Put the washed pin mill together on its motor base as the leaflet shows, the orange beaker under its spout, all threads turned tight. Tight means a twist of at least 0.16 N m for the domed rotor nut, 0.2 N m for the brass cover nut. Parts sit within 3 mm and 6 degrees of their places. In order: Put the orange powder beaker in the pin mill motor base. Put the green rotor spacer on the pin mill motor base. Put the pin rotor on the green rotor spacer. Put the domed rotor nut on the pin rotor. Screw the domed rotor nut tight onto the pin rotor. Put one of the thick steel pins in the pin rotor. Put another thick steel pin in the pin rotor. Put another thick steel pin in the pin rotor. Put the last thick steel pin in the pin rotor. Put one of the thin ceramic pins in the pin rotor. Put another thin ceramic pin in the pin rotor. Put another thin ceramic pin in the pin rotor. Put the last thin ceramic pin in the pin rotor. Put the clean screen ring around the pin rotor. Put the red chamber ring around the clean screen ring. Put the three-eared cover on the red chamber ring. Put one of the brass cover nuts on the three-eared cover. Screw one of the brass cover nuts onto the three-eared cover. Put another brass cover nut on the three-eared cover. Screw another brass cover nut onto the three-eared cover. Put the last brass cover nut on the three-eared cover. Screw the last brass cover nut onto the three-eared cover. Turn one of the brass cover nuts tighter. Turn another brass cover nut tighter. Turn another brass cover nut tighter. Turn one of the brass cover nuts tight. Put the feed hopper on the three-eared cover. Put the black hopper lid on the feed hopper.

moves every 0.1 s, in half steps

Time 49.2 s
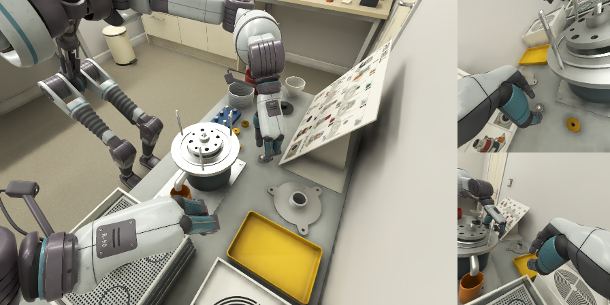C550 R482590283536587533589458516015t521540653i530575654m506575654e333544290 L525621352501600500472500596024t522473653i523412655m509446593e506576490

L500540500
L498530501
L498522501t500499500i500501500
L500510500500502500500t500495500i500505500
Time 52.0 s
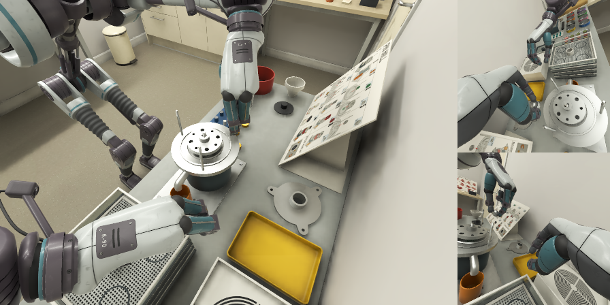C550 R481590283536587533589458516015t521540653i530575654m506575654e333544290 L499575336501600499494501600010t522464653i523422654m509445579e504554471

L411478516501510502500e501490508
L419506524500508500500
L443530520
L469540513501502502500
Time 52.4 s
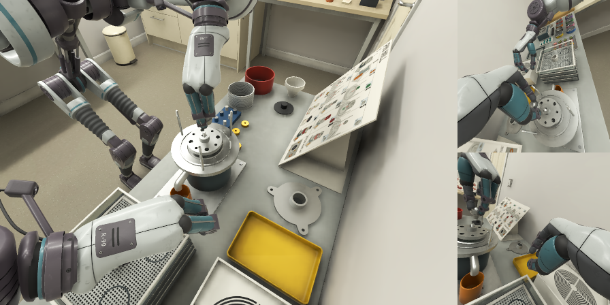C550 R481590284536587533589458516015t521540653i530575654m506575654e333543290 L484577340501600499499501600010t522464653i523422654m509445579e505554473

L489538505
L496528502
L500514500
L500504500
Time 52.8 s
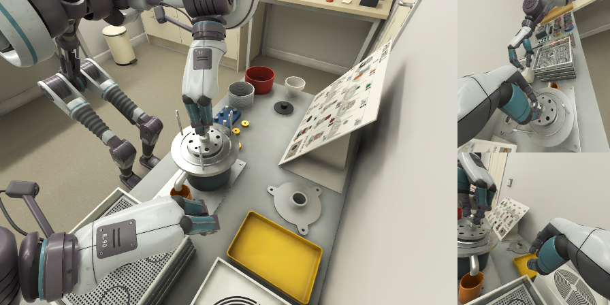C550 R482590283536587533589458516015t521540653i530575654m506575654e333543290 L483582340500600500499500600010t522464653i523422654m509445579e505558474

hold
L500500500
hold
L498500501
L496502500499500498500
L497504499
